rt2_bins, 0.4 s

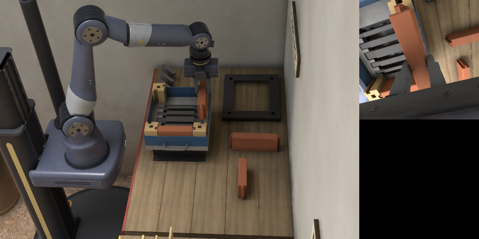R 473 133 241, 0 -1 -100, 100 1 0, 28. Base. Camera 642 -1259 1465, -13 71 -69, 99 11 -8

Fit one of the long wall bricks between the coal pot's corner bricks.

0 127 128 123 128 128 128 255 128 128 128
